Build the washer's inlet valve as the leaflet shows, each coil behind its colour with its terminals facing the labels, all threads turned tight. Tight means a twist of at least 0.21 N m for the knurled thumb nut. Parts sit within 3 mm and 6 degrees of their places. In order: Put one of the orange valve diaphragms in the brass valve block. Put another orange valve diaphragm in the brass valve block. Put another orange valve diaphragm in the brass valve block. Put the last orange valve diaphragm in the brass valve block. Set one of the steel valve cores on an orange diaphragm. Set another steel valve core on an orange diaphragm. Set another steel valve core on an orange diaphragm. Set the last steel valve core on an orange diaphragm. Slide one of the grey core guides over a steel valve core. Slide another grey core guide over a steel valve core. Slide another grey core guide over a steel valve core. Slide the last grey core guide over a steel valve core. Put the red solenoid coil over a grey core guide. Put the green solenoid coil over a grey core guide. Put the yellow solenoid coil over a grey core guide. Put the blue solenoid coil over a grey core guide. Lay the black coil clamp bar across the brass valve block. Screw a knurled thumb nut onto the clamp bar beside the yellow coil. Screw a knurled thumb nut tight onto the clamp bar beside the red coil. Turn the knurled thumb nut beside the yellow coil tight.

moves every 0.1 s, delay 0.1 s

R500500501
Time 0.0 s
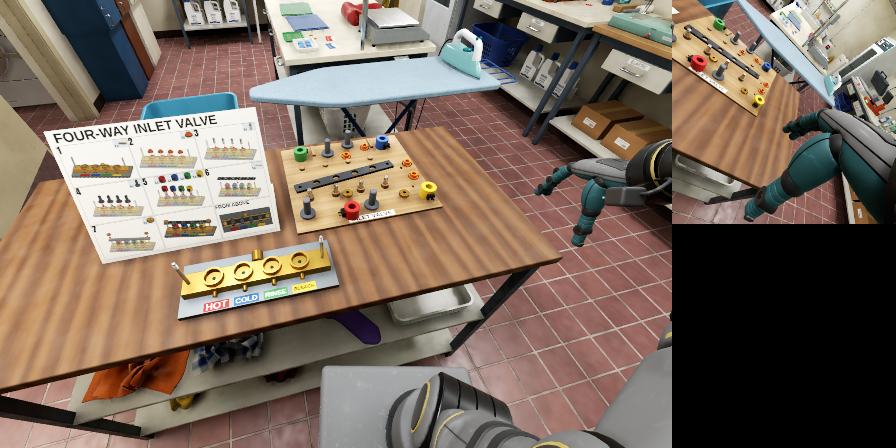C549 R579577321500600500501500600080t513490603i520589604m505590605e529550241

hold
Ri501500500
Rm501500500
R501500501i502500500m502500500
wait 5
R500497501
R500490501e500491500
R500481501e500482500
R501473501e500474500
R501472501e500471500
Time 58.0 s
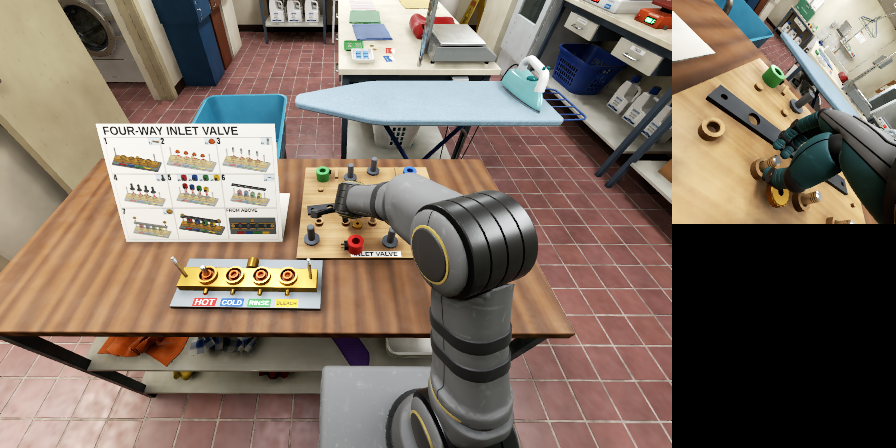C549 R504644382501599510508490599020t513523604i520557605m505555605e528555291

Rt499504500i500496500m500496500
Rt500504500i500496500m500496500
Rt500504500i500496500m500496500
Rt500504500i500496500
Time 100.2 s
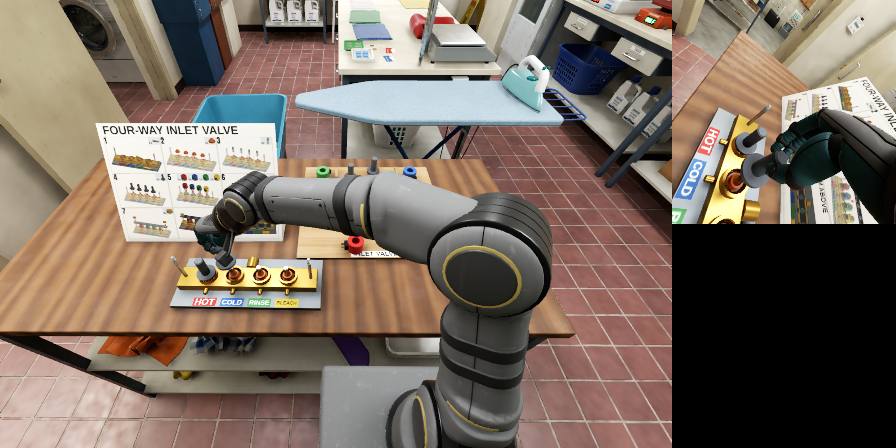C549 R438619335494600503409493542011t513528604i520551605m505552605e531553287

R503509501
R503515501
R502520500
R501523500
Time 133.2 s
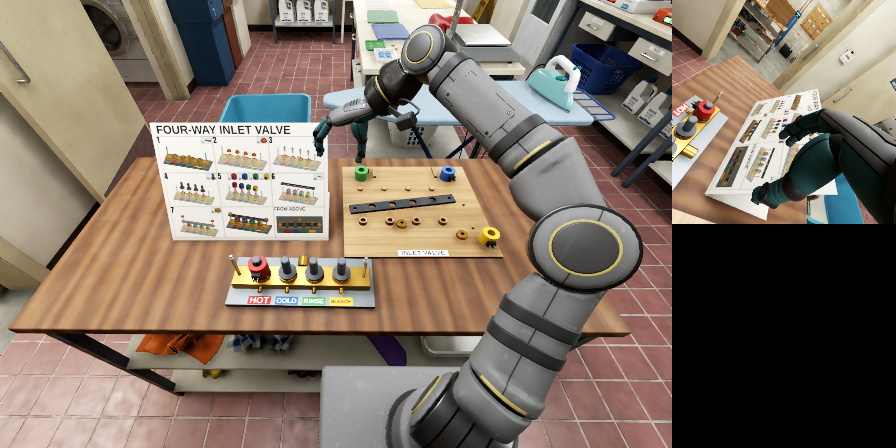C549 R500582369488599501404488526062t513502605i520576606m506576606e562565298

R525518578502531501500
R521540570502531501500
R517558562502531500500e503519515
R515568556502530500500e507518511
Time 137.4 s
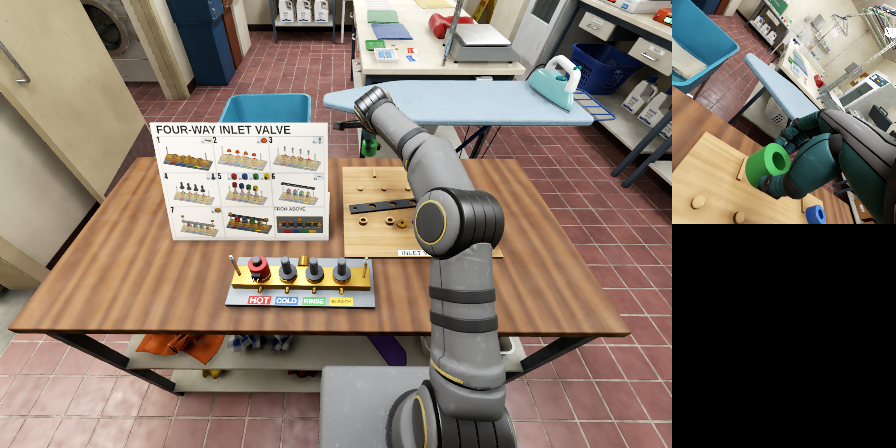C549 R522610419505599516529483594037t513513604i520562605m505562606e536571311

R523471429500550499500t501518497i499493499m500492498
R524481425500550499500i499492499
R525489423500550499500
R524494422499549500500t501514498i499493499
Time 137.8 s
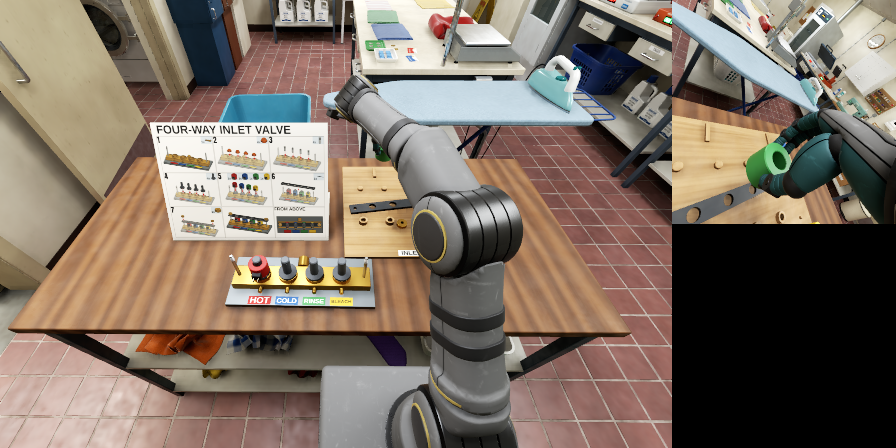C549 R528601397512598512572483567035t513514604i520562606m505562605e531560299

R524498422499549500500t501512498i500494498m500494498
R524500422499549500500t500509499i500496499m500495499
R524502422498549499500t500508499i500497499m500496499
R524504422498549499500
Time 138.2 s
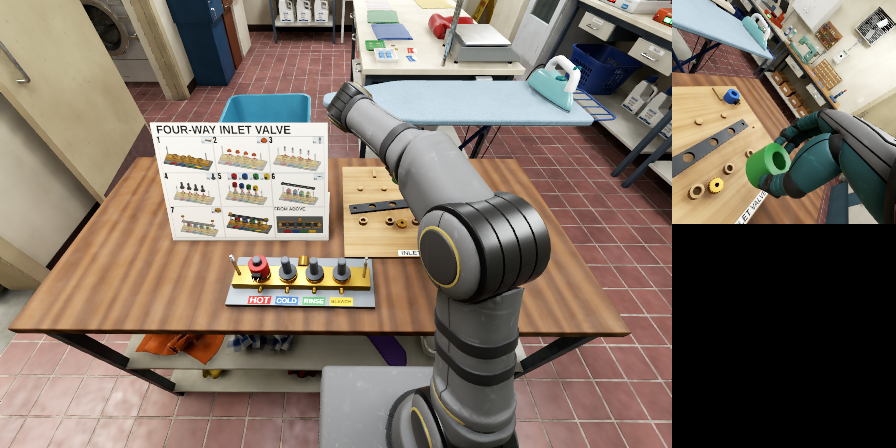C549 R536600374516599506596483523036t513514605i520562605m505562606e530554290

R524506422498549500500
R524511423498549500500t501511499i499496500m500495499
R522522429498548500500t501512498i499495499
R519533438498544500500
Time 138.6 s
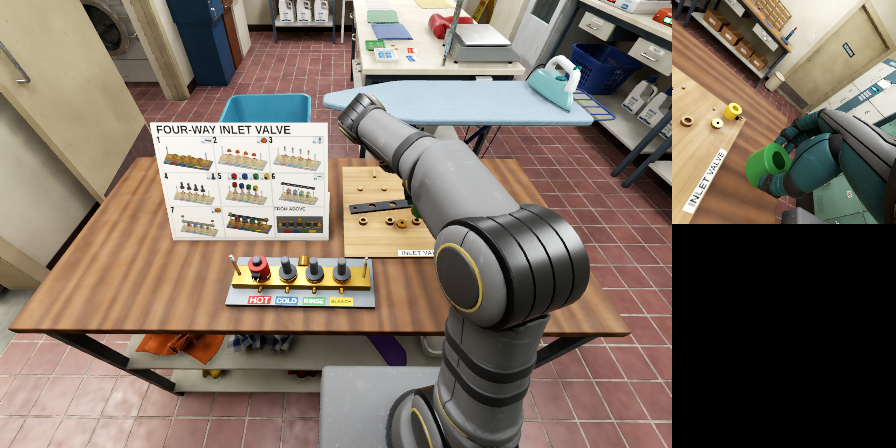C549 R543603350517599497595483473036t513514605i520562605m505562606e531551282

R514540456498532500500t500510498
R508540473t500509499i499496500
R504529487
R502517495499503500500t501511498i499495499
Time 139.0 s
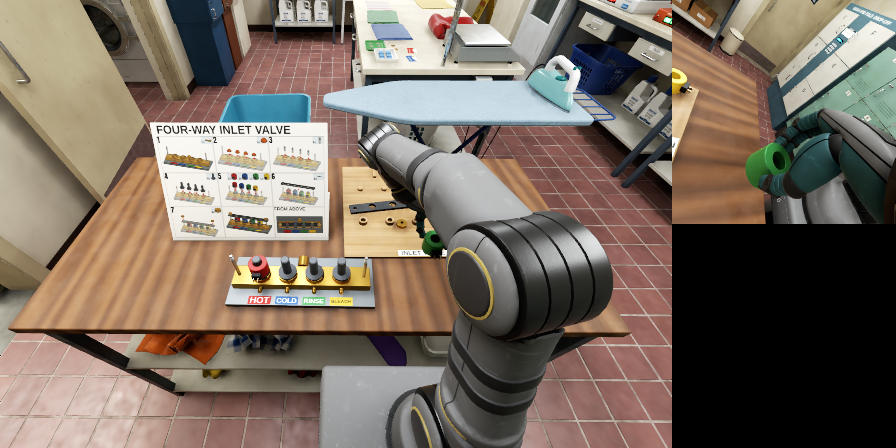C549 R547614336515598490581483444036t513514604i520562605m505563606e533550280

Rt501510499
Rt500509499i500496499
Rt500508499m500496499
Rt500510499m500495499
Rt501511499
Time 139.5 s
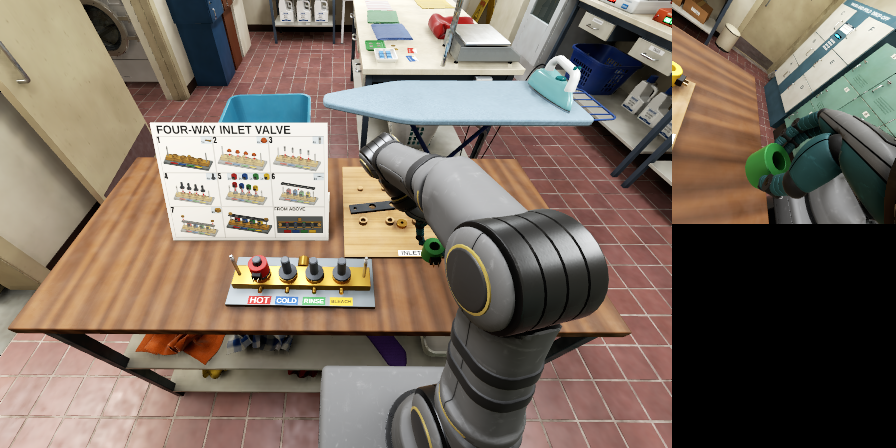C549 R547617335515598490580482443036t513513605i520562605m505562606e533550281

hold
R500500501t501510499
Rt500508499m500496499
Rt500507499i499497500
R500500500t500506499m500497499
Rt500505499i499498500
hold
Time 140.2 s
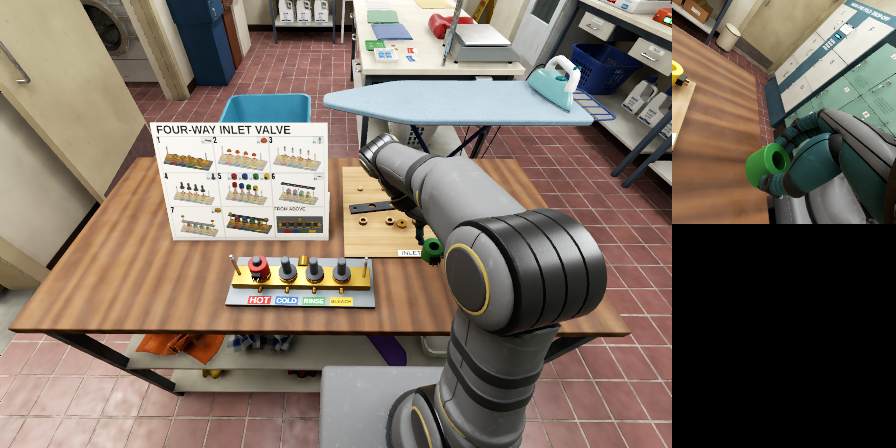C549 R547617336515598490580482443036t513513605i520562606m505562606e533550281

Rt500508499i500497499
Rt500512498i500496499m500495498
Rt501514498i500495499m500494498 B500503500
Rt501514498i499494499 B500512500
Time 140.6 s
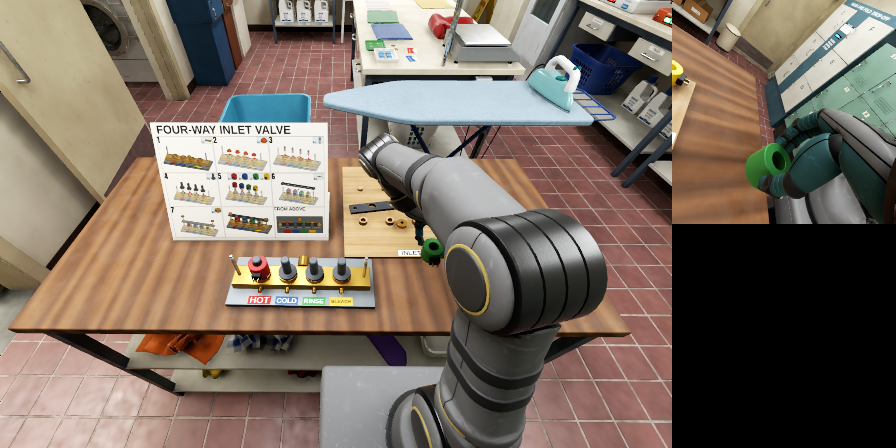C549 R547617336515598490580482443036t513513604i520562605m505562606e533550281

Rt501514498m500493499 B500526500
Rt501513498 B500540500
Rt501512498m500494498 B500551500
Rt500511498i500495499m500494498 B499559500
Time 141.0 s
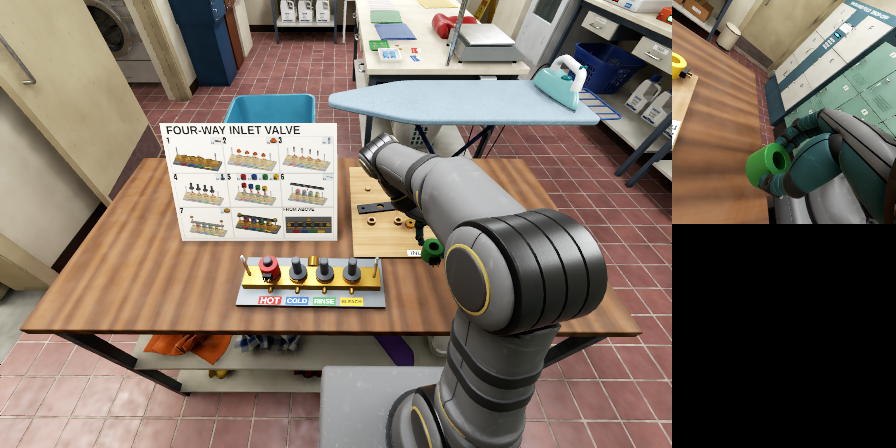C549 R546617336514598490580482443035t513514604i520562605m505562606e532550281

Rt500510499m500495499 B499565500
Rt500509499i500496500 B499568501
Rm500495499 B500568501
B500563500
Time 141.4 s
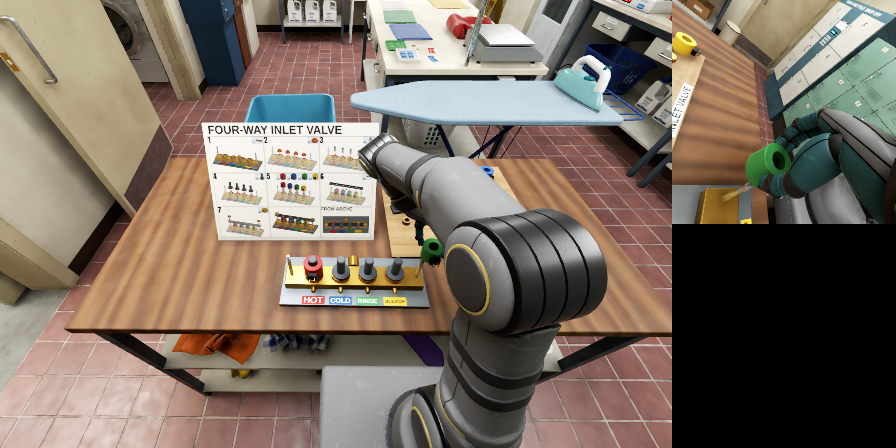C549 R547617336514598490580482443036t512513605i520561605m505562606e533550281

Rt501508499i499497499m500496499 B500556500
Rt501506499 B500546500
Rt500505499i499498499m500497499 B500534500
B500521500
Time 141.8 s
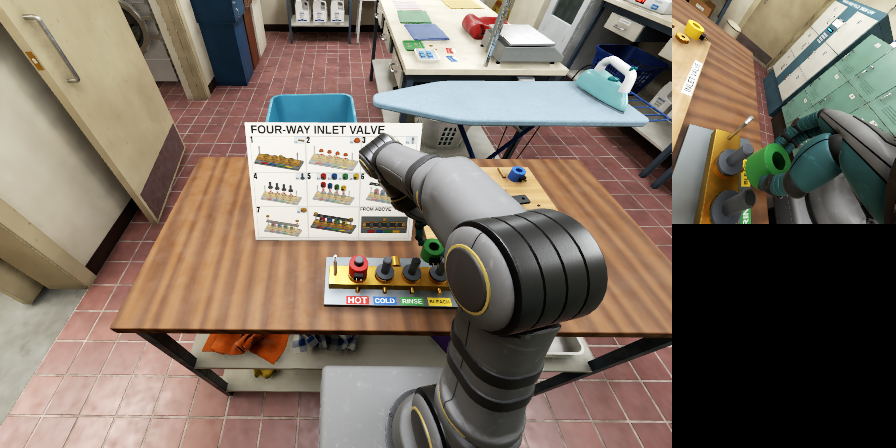C549 R547617336515598490580482443036t513513605i520562605m505562606e533550281

Rt500511499i500496500m500496499
Rt501516497i499494499m500493498
Rt501519497i499492499m500492498
Rt501515498i499493499
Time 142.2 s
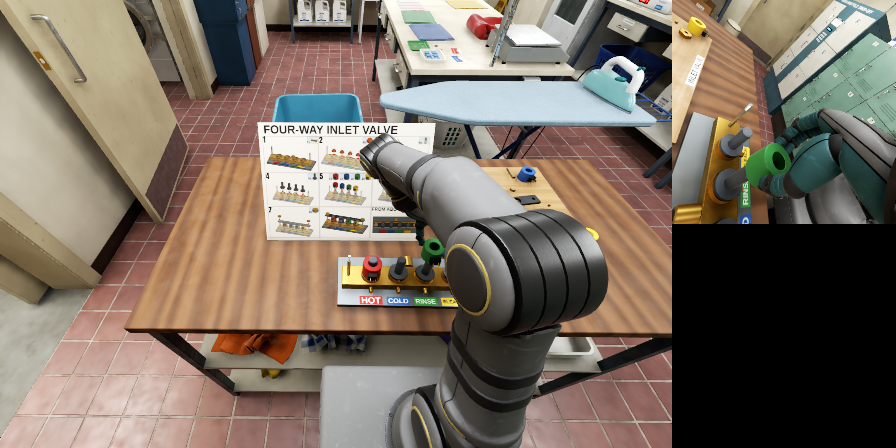C549 R547617335515598490580482443036t513514604i520562605m505562606e533550281

Rt501512498i499494499m500493498
Rt500510498i500495499m500495498
Rt500507499i500497499m500496499
Rt500506499m500497499
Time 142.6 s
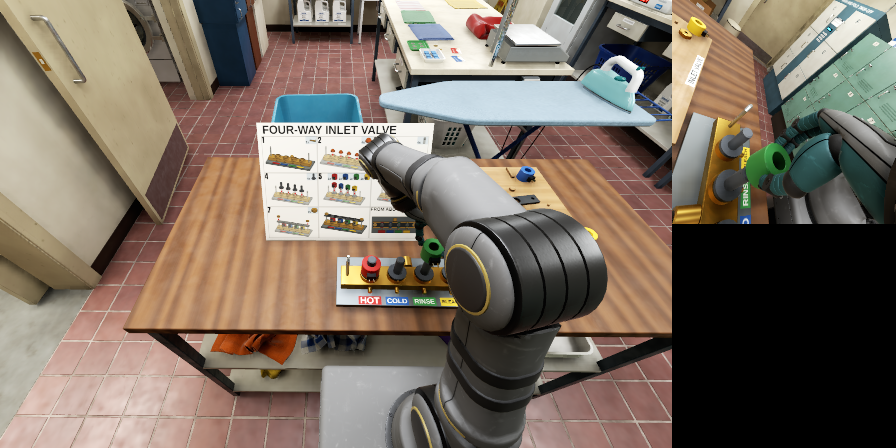C549 R547617336515598490580482443035t513514604i520561605m505562606e533550281

Rt500507499
Rt501511499i499496500m500495499
Rt501514498i499495499m500494498
Rt501515497i499494499m500493498
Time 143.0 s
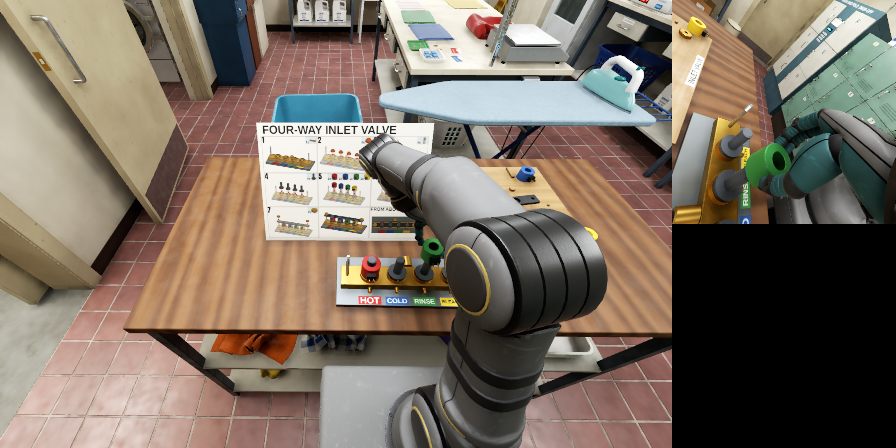C549 R547617335515598490580482443036t512513604i520562605m505562606e533550281

Rt501512498
Rt501511498i499495499m500494498
R502502501500500501500t501510499m500495499
R504509501499501504500i499496500
R506515502499501506500t500510499
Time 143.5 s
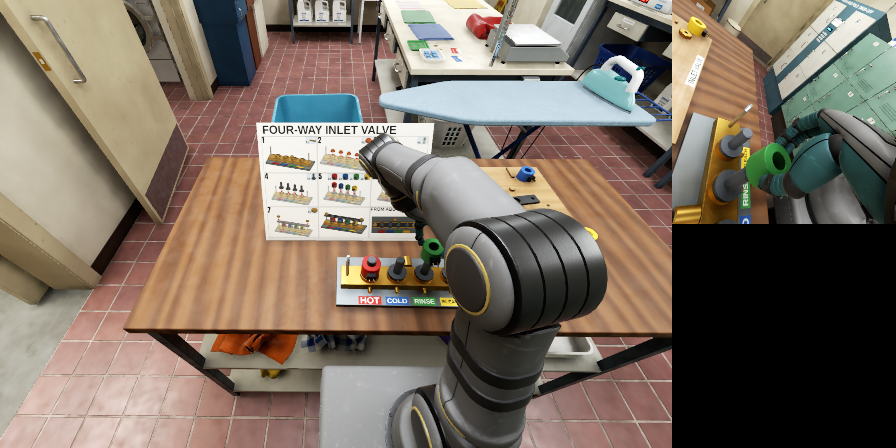C549 R547617336514598490580482443035t513514604i520561605m505562605e533550281

R506520502499501506500
R504521501t500509499i500496499
R502522500t500507499i500497499m500496499
R501522500t500506499i500498499m500497499
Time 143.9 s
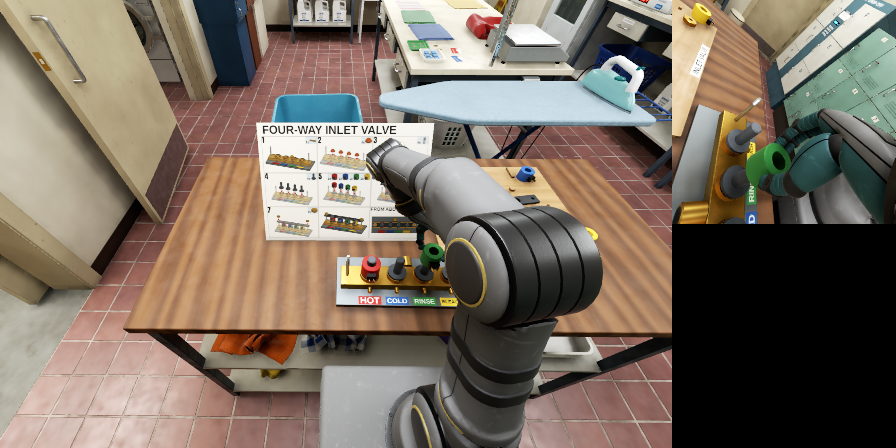C549 R548622336509599489581486442036t513514605i520562606m505563606e533551282

R500522500
R500522500t500509499i499497500m500496499
R500521500t501513498i499495499m500494498
R501518500t501516497i499493499m500492498
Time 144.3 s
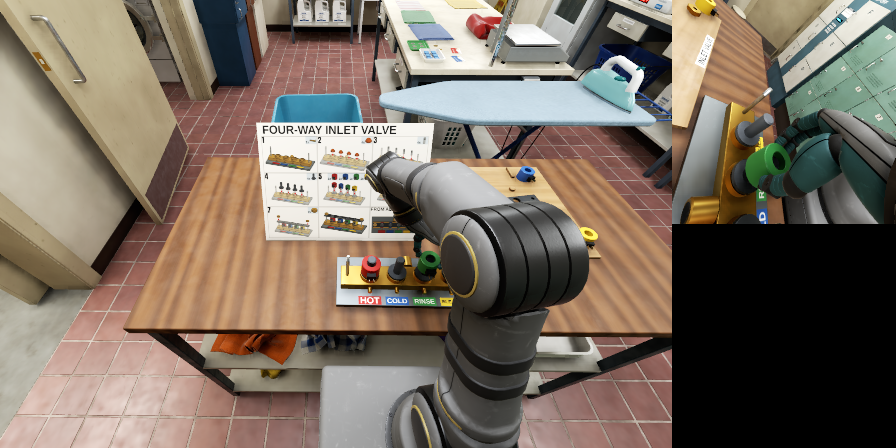C549 R548629336508599489581487442036t513513604i520562605m505563606e533552285

R501512500t501515498
Rt501513498m500493498
Rt500512498i500494499
Rt500510498i500495499m500494498
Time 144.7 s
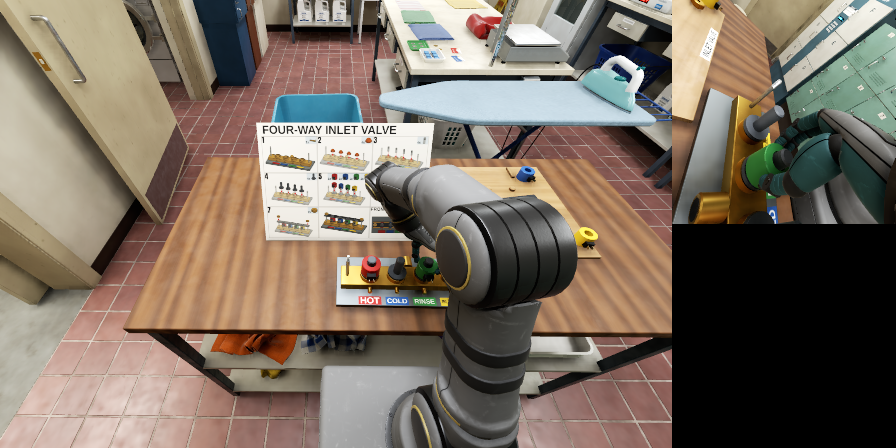C549 R548634336508599489581487442035t513514605i520562605m506562605e533552287

Rt500509499i500496500m500495499
Rt500508499
Rt500505500i499498500m500497500
Rt500501500i500499500m500499500
Rt500499500i500501500m500501500
Rt500499500i500502500m500502500
Rt500498500i500503500m500502500
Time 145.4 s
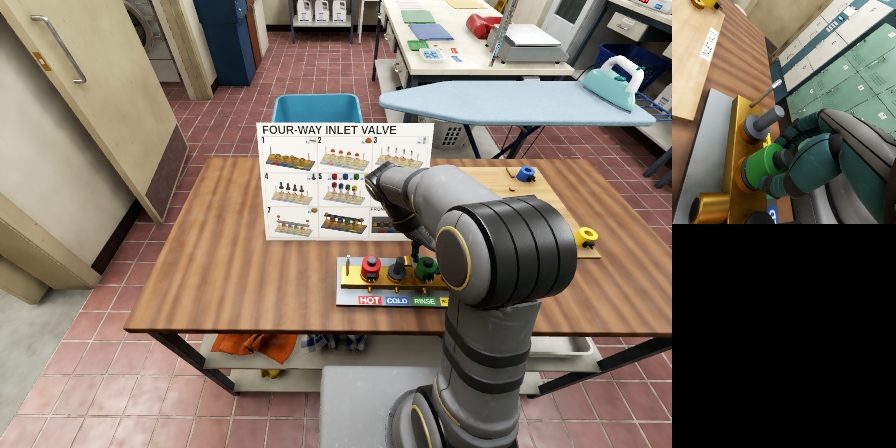C549 R548634336508599489581487442039t512512605i520563606m506564606e533552287

Rt500498500i500503500m500503500
R501495501500499500500t500494500i500508500m500508500
R501486502500497500500t500496500
R502478505500490500500
R505474511501479501500
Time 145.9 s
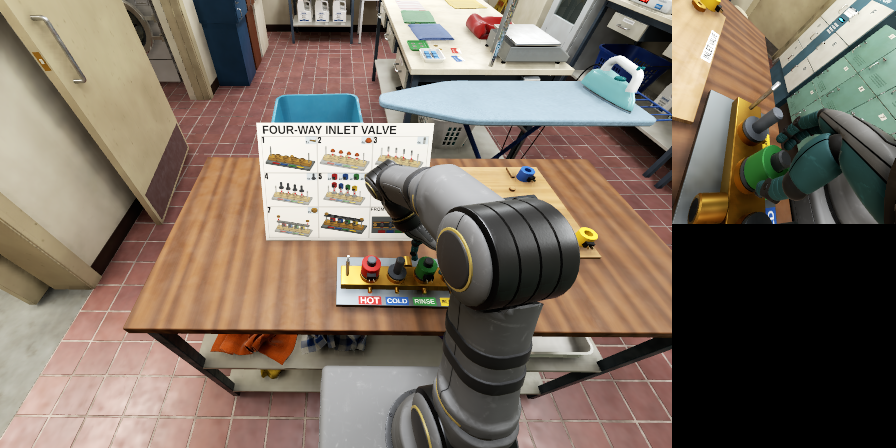C549 R548632336509599489581487444051t512507605i520570606m506571606e533552286

R508476517501468501500
R511481524502460502500
R512488529502455502500
R514493532502453502500
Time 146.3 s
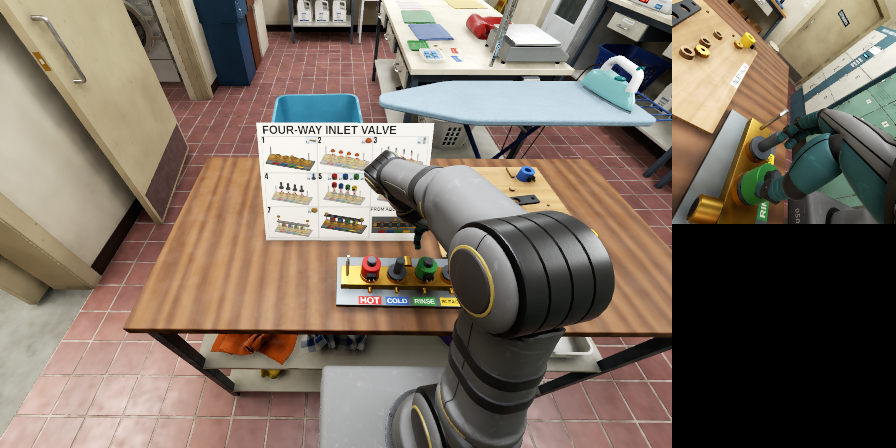C549 R550625341510599493595489472052t512507605i520571606m506572606e533550280

R514497533502453502500
R515498534501453502500
R515500534501453502500
R515501534501453502500
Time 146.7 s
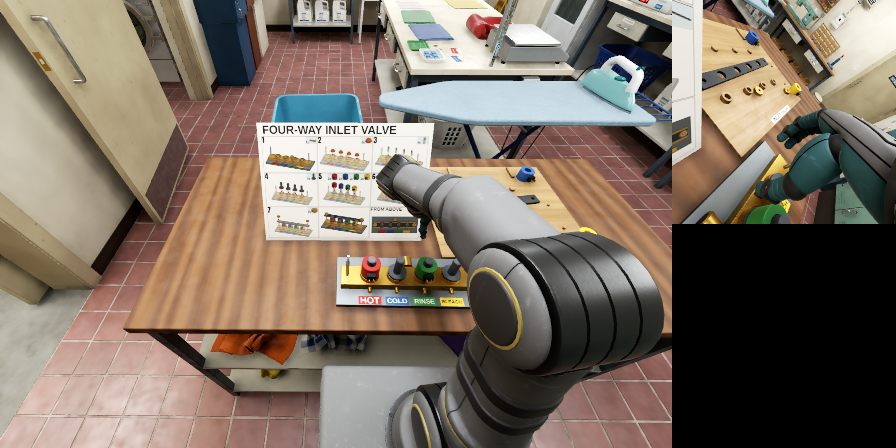C549 R555624352509600499597491520052t512507605i520571606m506572606e535548273

R515502534501453503500
R515504533500454503500
R514506530500458503500
R512510524500467502500
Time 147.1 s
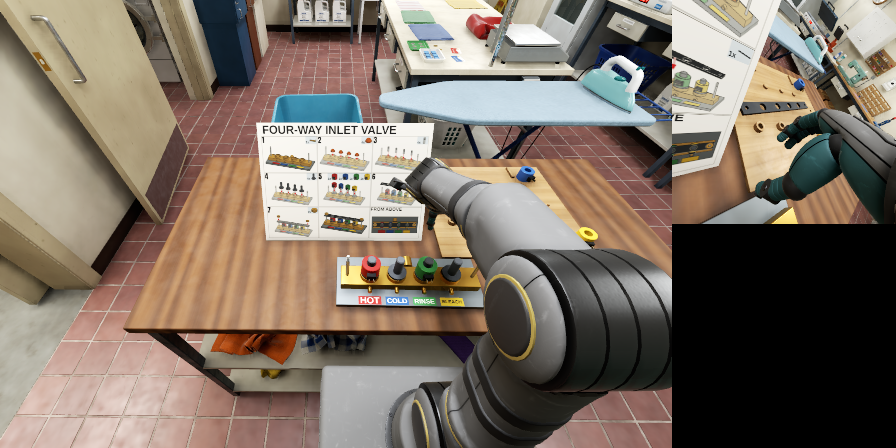C549 R559625362505600503576494564052t512507605i520571606m506572606e537547270

R509511517501477501500
hold
R503505504
hold
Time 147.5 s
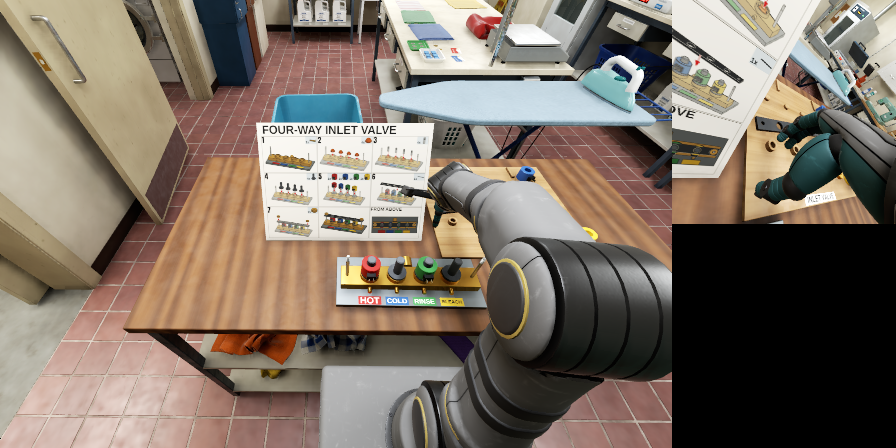C549 R561628367504600504558495581052t512507605i520571606m506572606e538548272

hold
hold
hold
B500496500
B500488500
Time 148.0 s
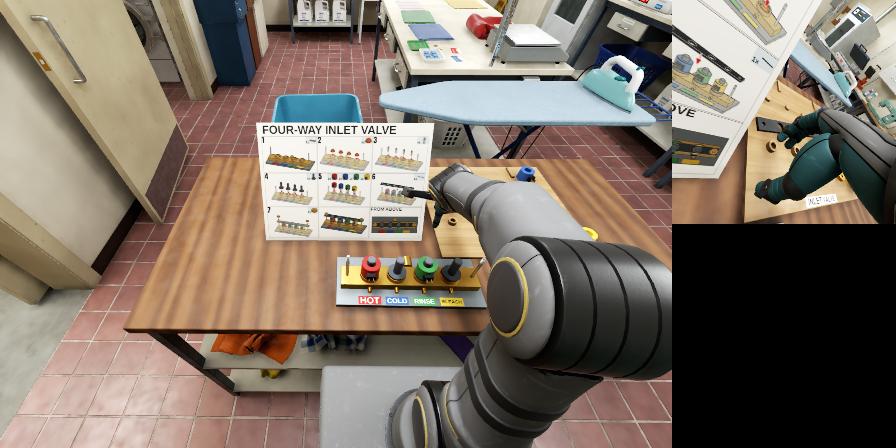C549 R561628367503600504557494582052t512507605i520571606m506572606e538548272

B500477500
B500466500
B500457500
B500448499
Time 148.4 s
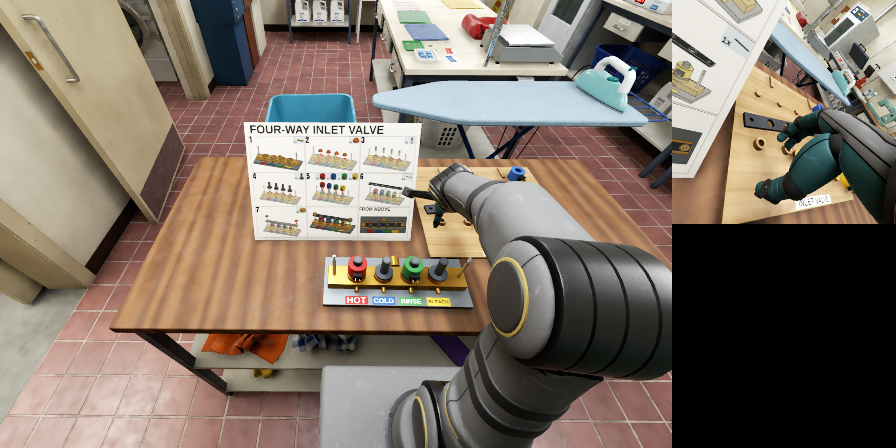C549 R562628367504600504558494582052t512507605i520571606m506572606e536548272

B500441499
B500435499
B500431500
B500427500
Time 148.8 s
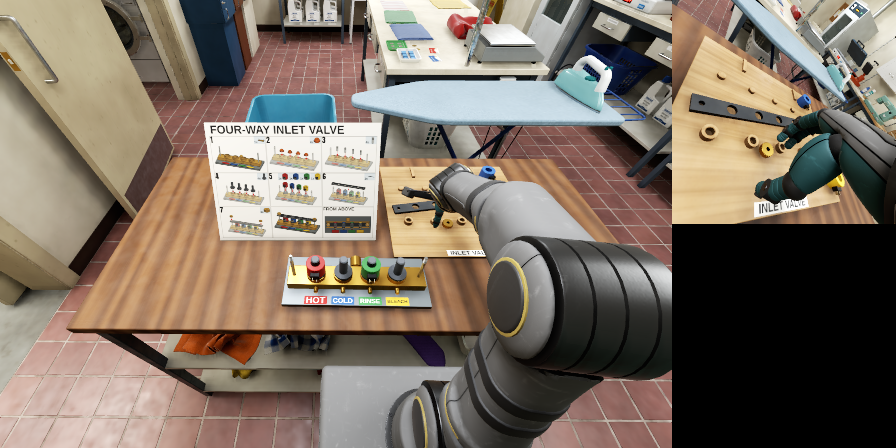C549 R561628367503600504558494582052t512507605i520571606m506572606e535548272

B500426500
B500426499
B501429499
B501433500
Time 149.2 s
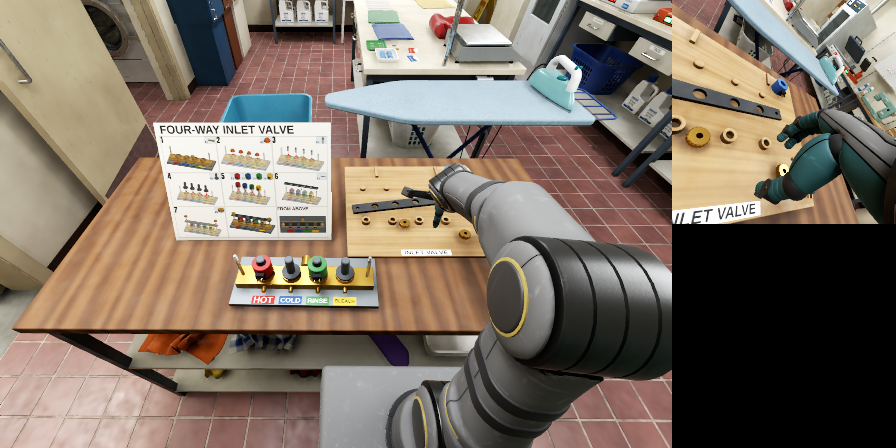C549 R561628367503600504558494582052t512507605i520571606m506572606e534548272

B500438500
B500444500
B500452499
B500462500
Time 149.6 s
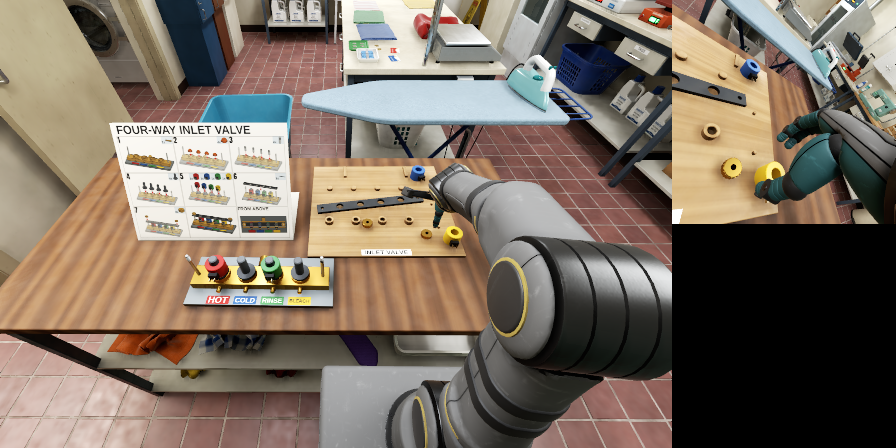C549 R561628367503600504558495582052t512507605i520571606m506572606e535548273

B500472500
B500483500
hold
hold
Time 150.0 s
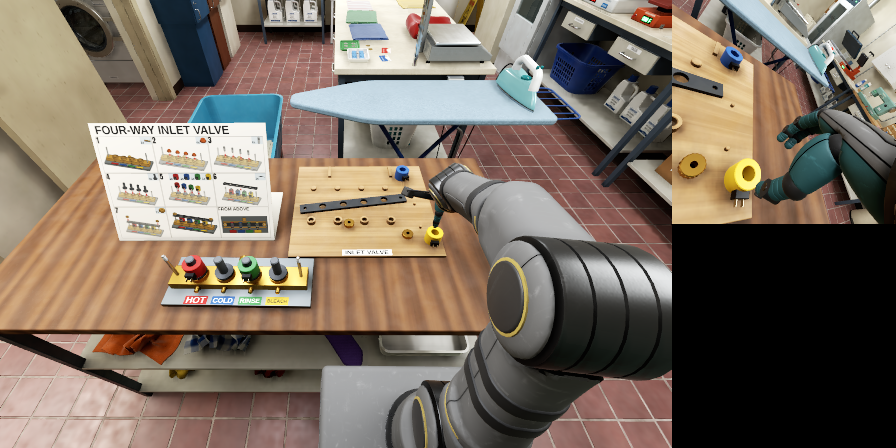C549 R561628367503600504558495582052t512507605i520571606m506572606e537548272

hold
hold
hold
R502510501
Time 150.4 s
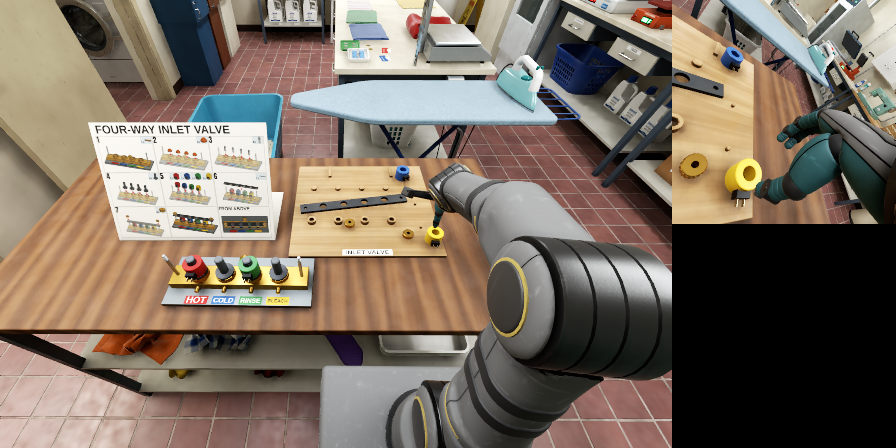C549 R561628367503600504558494582052t512507605i520571606m506572606e538548272

R503521501
R504533501
R504540501500499501500
R503539501
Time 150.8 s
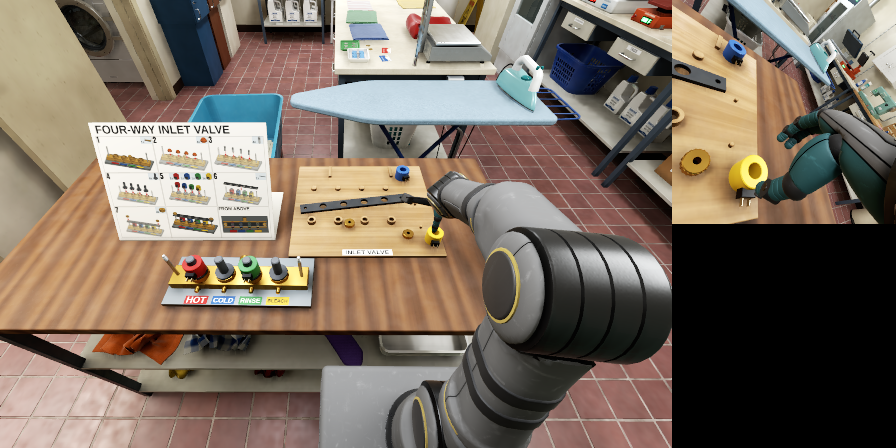C549 R562634367503600504558494582052t512507605i520571606m506572606e538548275

R502534500
R500522500
R500512500
hold
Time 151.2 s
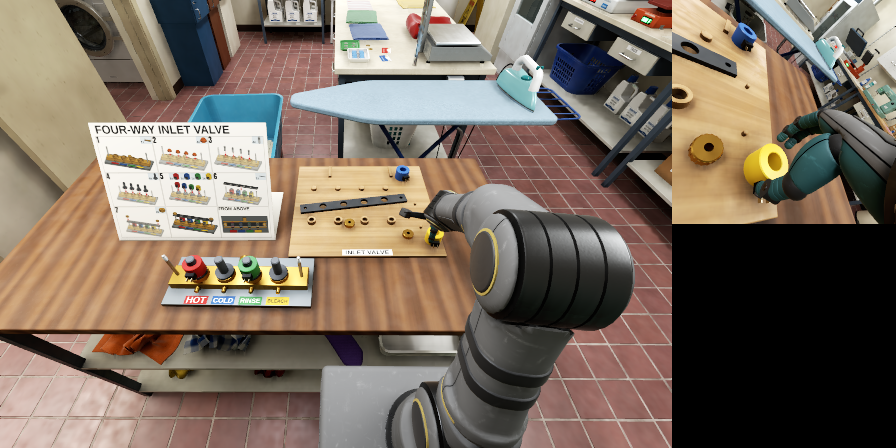C549 R562644367503600504557495582052t512507605i520571606m506572606e538550281

hold
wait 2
Rt500505500i500496500m500495500
Ri500491500
Ri500494500m500494500
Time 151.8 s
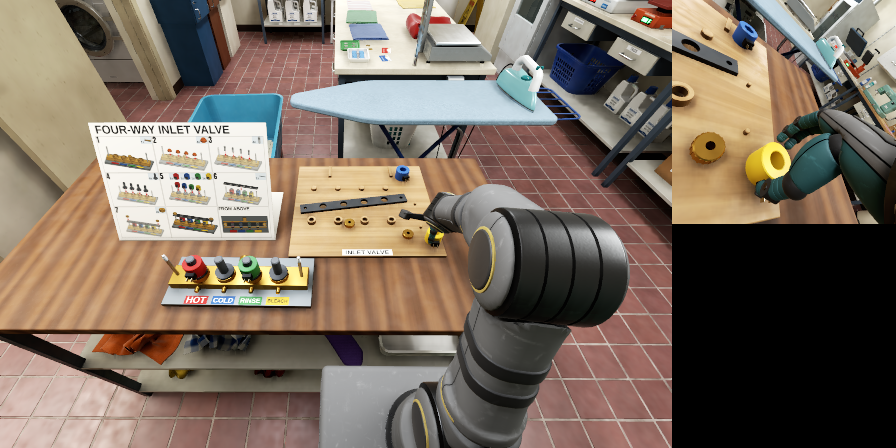C549 R562645367503600504557495582048t512509605i520569606m506570606e538550282

Rt500505500i500495500m500494500
Ri500497500
Rt500504500
Ri500497499m500497499
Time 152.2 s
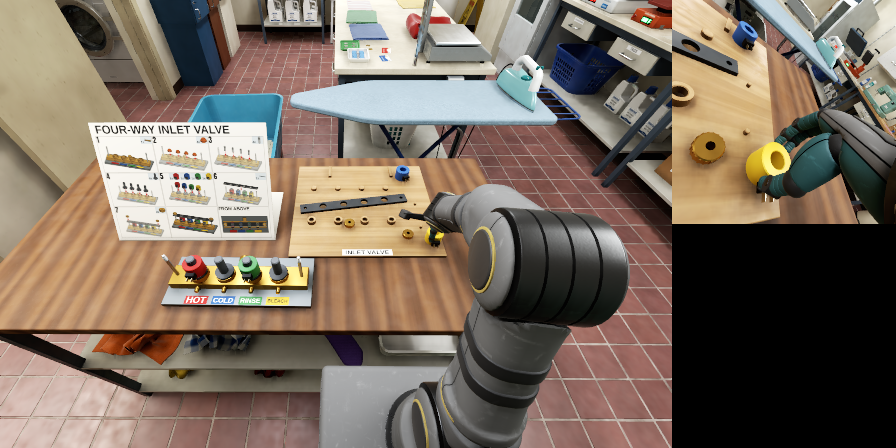C549 R562645367503600504557495582038t512513605i520564606m506564606e538550282

Rt501512498i499493499m500494498
Rt502520496i499489498m499490497
Rt502521495
R498493499t502519496i499489498m499490498
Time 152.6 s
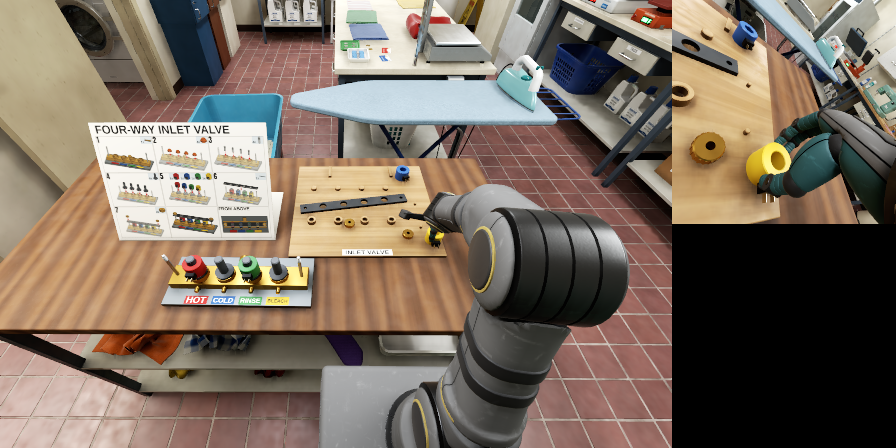C549 R562645367503600504557495582035t513515605i520562606m505562605e538550282

R494481498t501515497i499491498m500492498
R479470493t501511498i499492498m500493498
R458465486t500509499i499494499m500495499
R438464479500499500500t500507499i499496499m500496499
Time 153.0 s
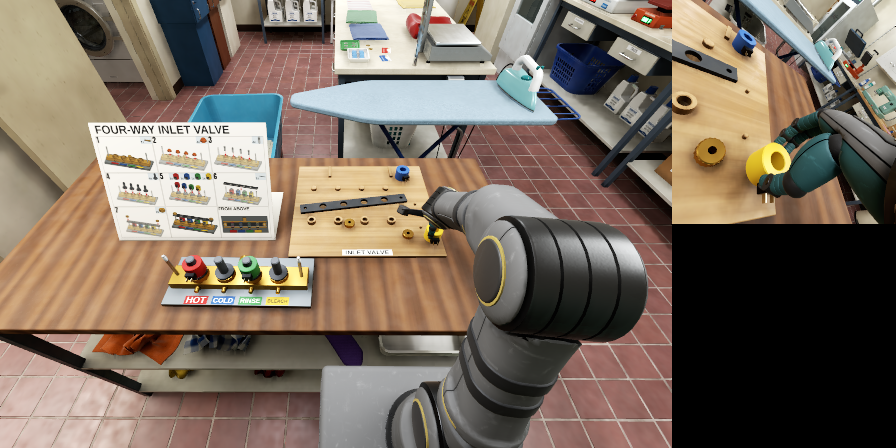C549 R559639366503600505557495582035t513514605i520561605m505562605e538549279

R424465475t500506499m500497499
R419466472500498500500
R416468471
R415469471499498500500t501512498i500495499m500496499
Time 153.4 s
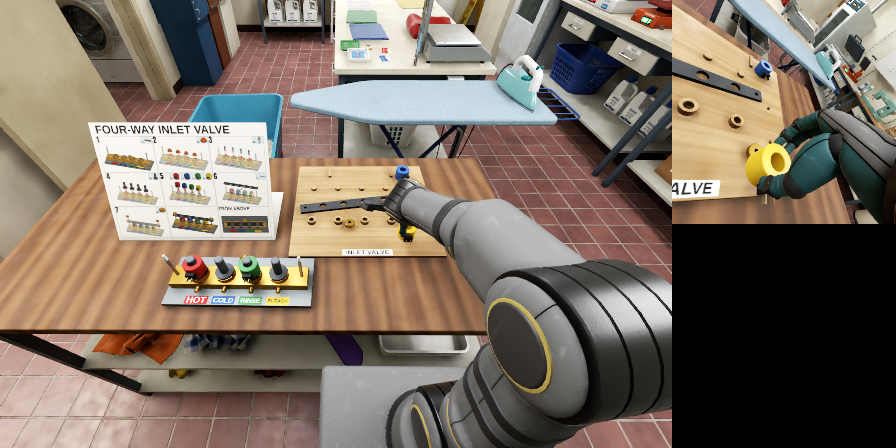C549 R537629359503600505556494583036t512513604i520561605m505562605e536547267

R414471471t501516497i499493499m500494498
R413472471499498500500t501517497
R412474470t501516498
R412476470t501513498m500494499
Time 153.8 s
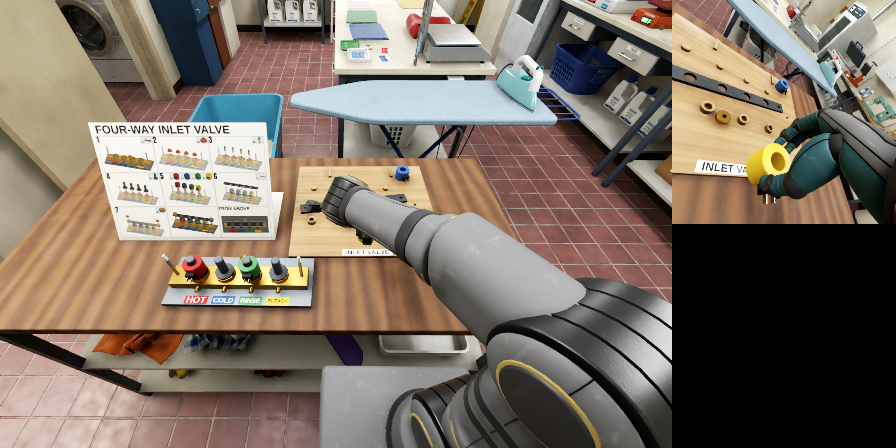C549 R511620351503600505554494584035t512514604i520561605m505562605e535547261

R412478470500498501500t501512498i499493499
R413484471t501510499i499494499m500495499
R414494471t501508499i500495499m500496499
R426505475t500507499i500496499
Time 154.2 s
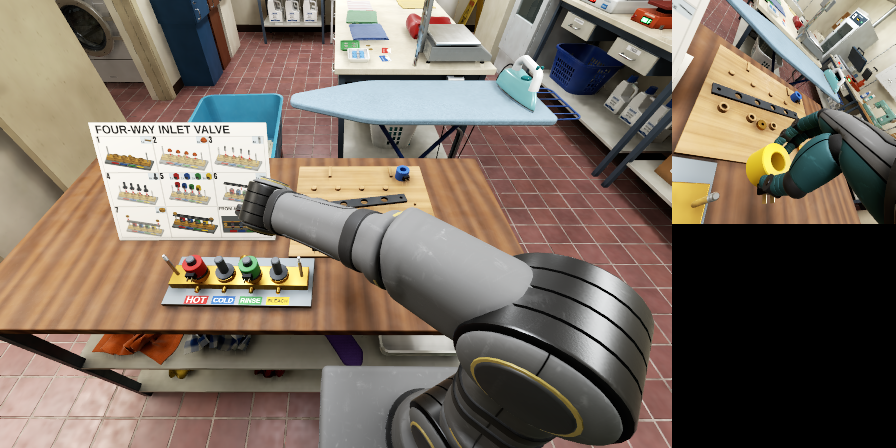C549 R484614342503600505553494585035t512514605i520561605m505562606e530547266

R443516480499499500500t500506499m500497499
R464518487
Rt501508499
Rt501512499i499495500m500496499
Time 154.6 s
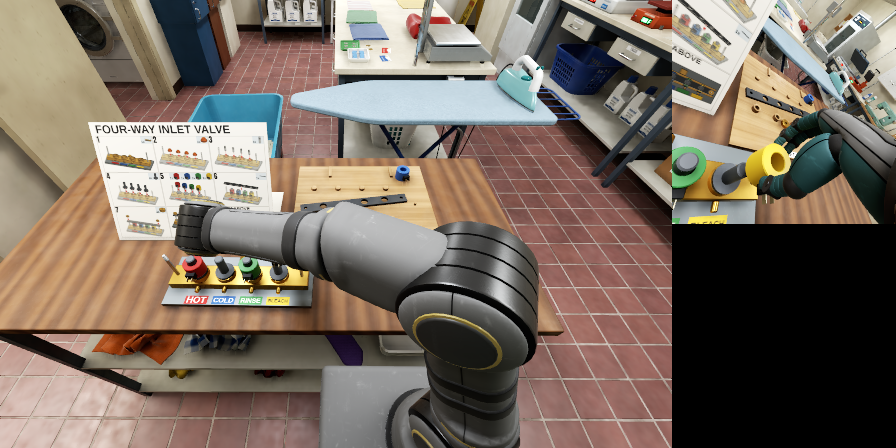C549 R466618336503600504552495585036t512513604i520561605m505562605e522550276

R499502500t501515498i499494499m500494499
hold
Rt501511499m500495499
Rt501508499i499495499m500496499
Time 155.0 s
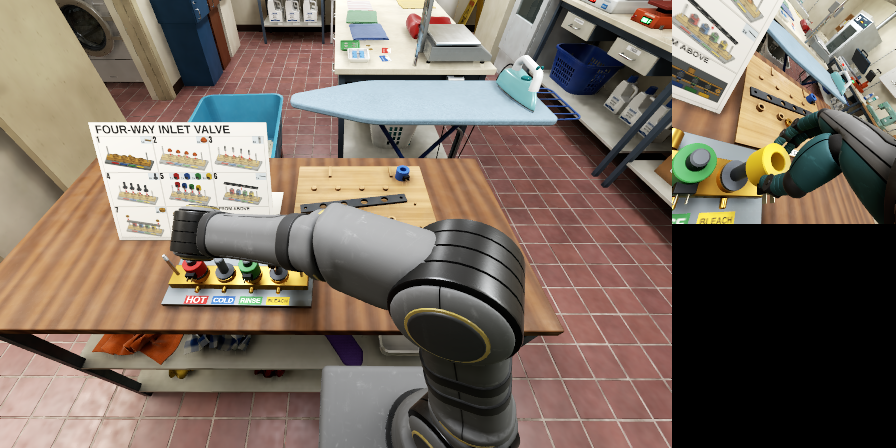C549 R465619335503600504552495585035t512514605i520561605m505562606e520551277

R500500502500501500500t500506499i499497499m500497499
R498502505499503499500t500505499m500498499
R497505507498504499500t500504500i500498500
R498509506t501508499i500497500m500497499
